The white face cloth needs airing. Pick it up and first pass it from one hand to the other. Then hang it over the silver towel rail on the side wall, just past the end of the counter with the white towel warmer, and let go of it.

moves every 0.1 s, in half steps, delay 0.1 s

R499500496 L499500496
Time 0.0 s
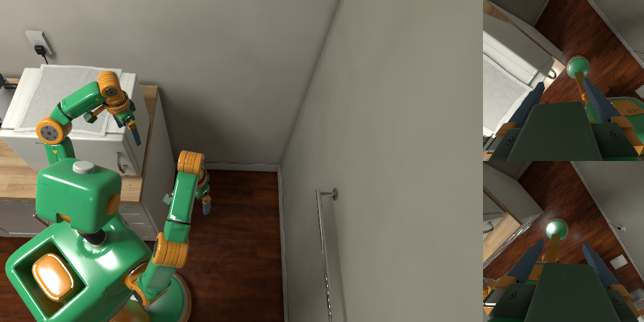C561 R487735345499600500572501430080e478697300 L432735400501600500571500430080e391701381

L497500503502498499500
L491502513504496499495
L482502532510490497500e486512515
L472504552515482494495e476520524
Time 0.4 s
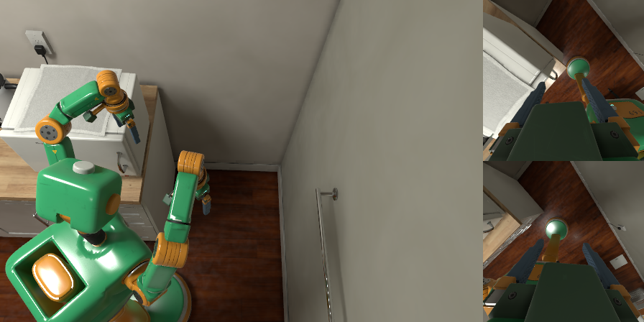C561 R487735345499600500572501430080e478697300 L431736402501600502572500431075e390701381

L463506572519476492500e471528528
L457508586522474491495e471532529
L455508593524472491500e474534531
L453506593525470493496e476532524
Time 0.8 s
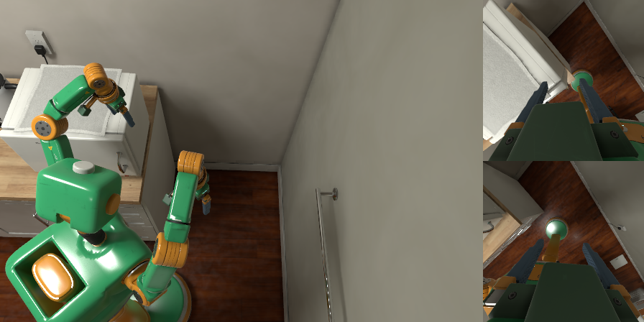C561 R487735345499600500572501430080e478697300 L423737419506599515583503445065e384707386

L453506593525470493500
L454504591525472493495
L454504591527470492500
L453504593527470492495
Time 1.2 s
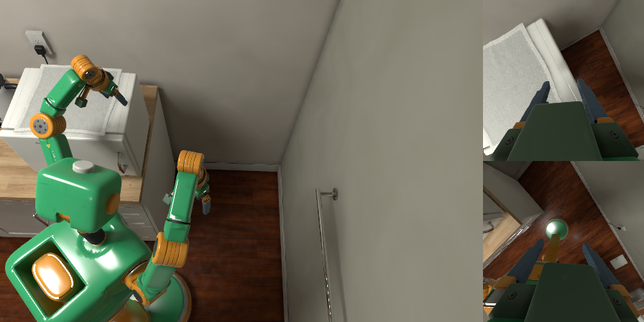C561 R487735345499600500572501430080e478697300 L413738439507594532593505464056e380713390

L453504593527470492500e492526517
L451504594527470492496e497528520
L453502587525472493500e503522518
L458502577521476494500
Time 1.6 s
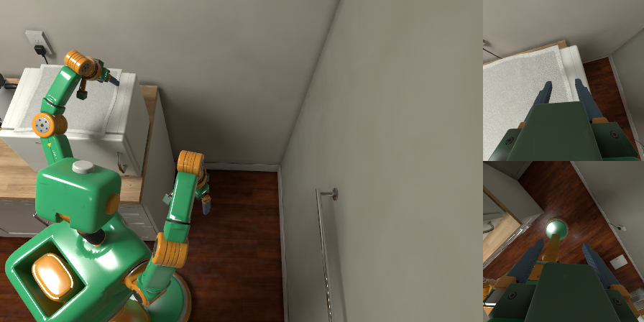C561 R487735345499600500572501430080e478697300 L403740459504587549599503486047e378717394

L468500560517480495500
L476498538513486496500
L489496518510492499500
L495498506
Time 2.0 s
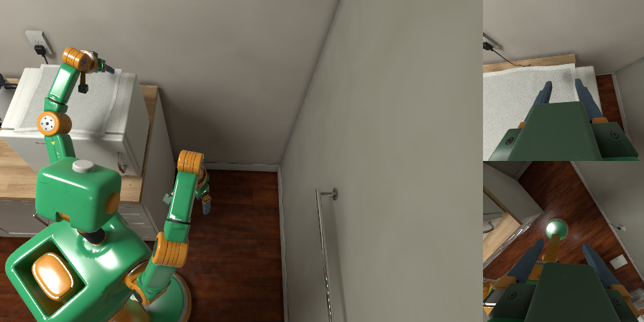C561 R487735345499600500572501430080e478696300 L397740471501582557600500498047e380719396

hold
hold
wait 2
L500498494
L502498491
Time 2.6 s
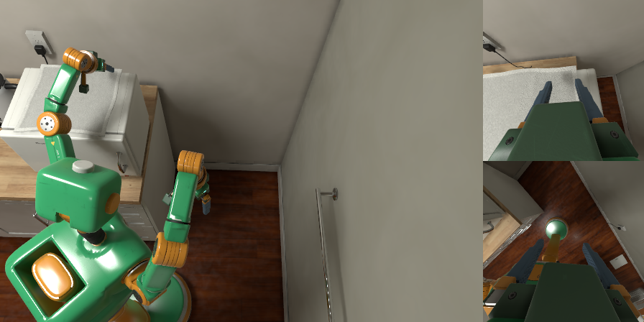C561 R487735345499600500572501430080e478696300 L396740471500581559600500499047e380720396

hold
hold
hold
L501510498
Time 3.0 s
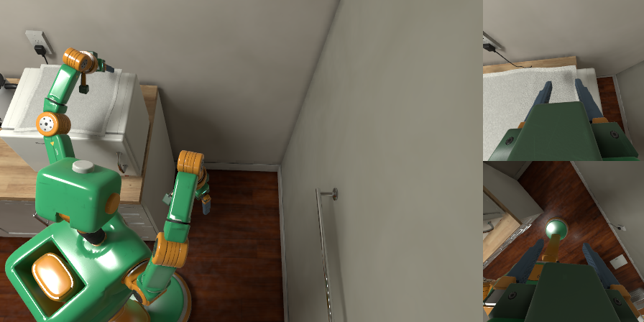C561 R487735345499600500572501430080e478696300 L397740471500581559600500499047e379720396

L502524499
L501540504
L500550506
L499548504
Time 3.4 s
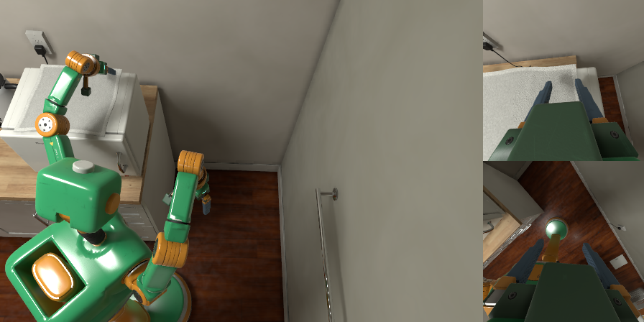C561 R487735345499600500572501430080e478696300 L397744471500581559600501499047e377723396

L499540498
L501528496499500498500
L500516494
L500506494500500500497
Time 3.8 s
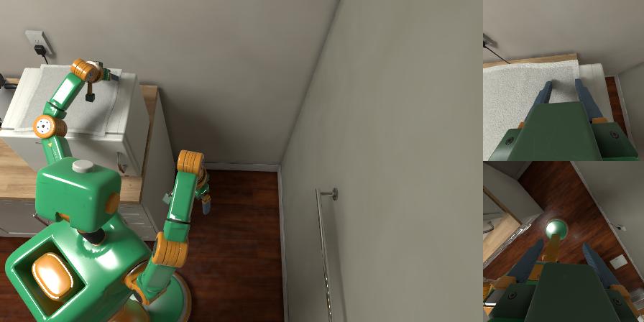C561 R487735345499600500572501430080e478696300 L397754473500581559600500499047e373728397

L501506496
hold
hold
hold
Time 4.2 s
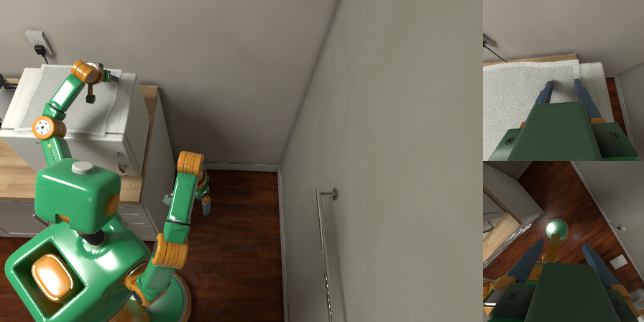C561 R487735345499600500572501430080e478696300 L397754473500580559600500499044e373728397

hold
L499504498498500501490
hold
hold
hold
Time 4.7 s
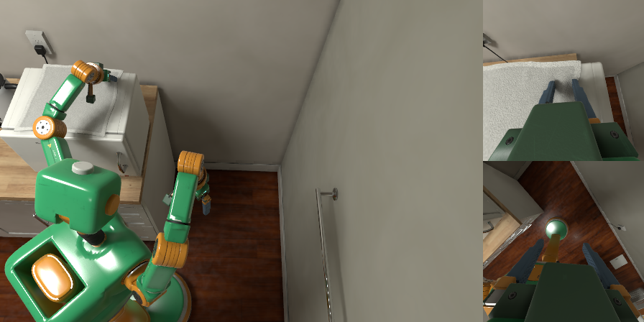C561 R487735345499600500571501430080e478697300 L397754473500581559600500499034e373728397

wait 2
L499506498500500500490
L499506498500500500490
L498504499498500501496
hold
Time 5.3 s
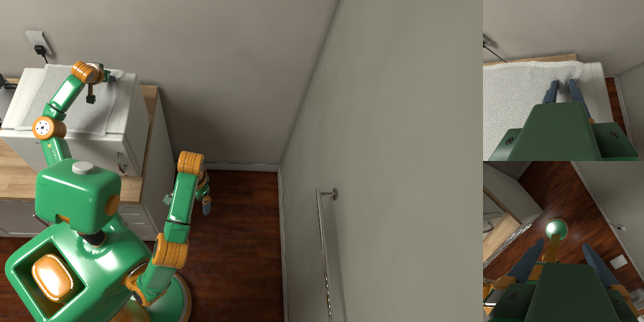C561 R487735345499600500572501430080e478697300 L397754472501580560600500499024e373728397

hold
hold
L498506499500500500490
hold
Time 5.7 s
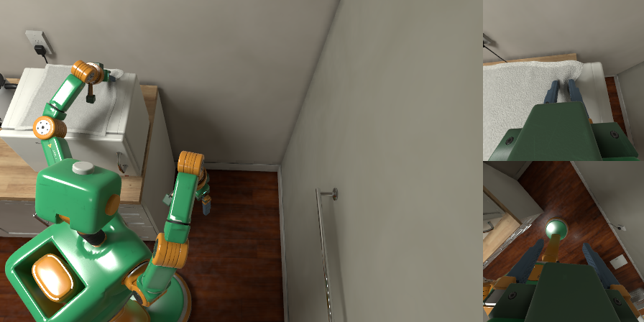C561 R487735345499600500572501430080e478697300 L397754472500581559600500499021e373728397

L498504499498500501497
hold
L498506501498500501495
hold
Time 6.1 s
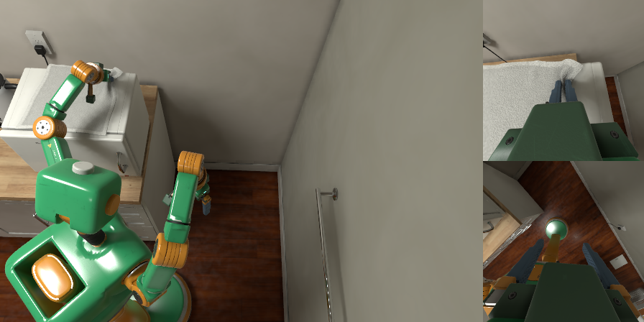C561 R487735345499600500572501430080e478697300 L397754472500581559600500499004e373728397

hold
hold
L499500498
L503492495
L509476489
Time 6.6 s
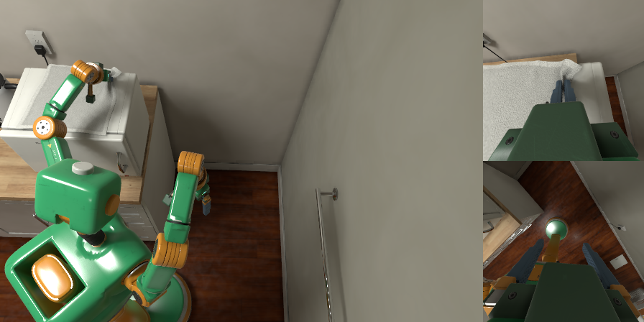C561 R487735345499600500572501430080e478697300 L397754472500581559600500499004e373728397

L519458480502502499500
R502500493502500499500 L532450468503508497500
R505500494506498500500 L547454455507516494500
R504500501512494498497e514502485 L559466447508522491500
